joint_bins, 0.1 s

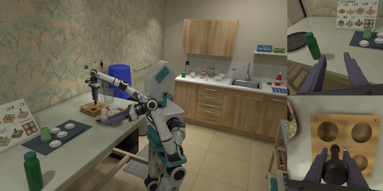R joints 129 51 -115 35 -81 113 -42, 470 -579 1206, 0 1 -100, 38 -92 -1, 37. L joints 90 55 -26 99 -99 90 14, 539 293 1400, 83 -38 -41, -42 -91 0, 42. Torso joints 396. Base. Camera 764 1302 1920, -37 -87 -34, -92 39 2

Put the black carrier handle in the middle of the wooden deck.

126 129 128 120 126 126 108 1 128 128 128 128 128 128 128 84 128 128 128 128
